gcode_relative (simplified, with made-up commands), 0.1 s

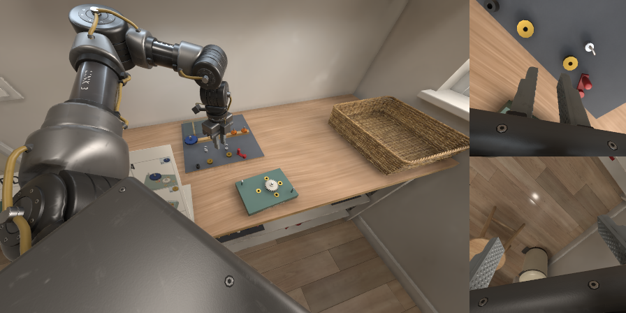R 402 -338 1071, -1 0 -100, 96 29 0, 110. L 458 340 954, 0 0 -100, 99 -11 0, 24. Base. Head 33 49. Camera 115 44 1391, 55 36 -75, 55 -83 0

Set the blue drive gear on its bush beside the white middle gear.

T2 G91 G1 X1.9 Y27.1 Z-0.4 A0.0 B0.0 C4.3 S24.1
